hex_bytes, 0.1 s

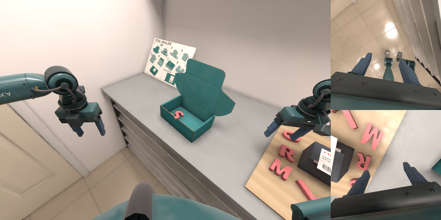R 437 391 302, -6 100 5, -99 -6 13, 85. L -270 369 298, 0 100 -1, 100 0 5, 70. Base. Head -9 41. Camera 1360, 0 66 75, 100 0 0

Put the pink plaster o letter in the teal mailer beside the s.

7476D580B81681388B3A28008008008008008005E1800800800800800
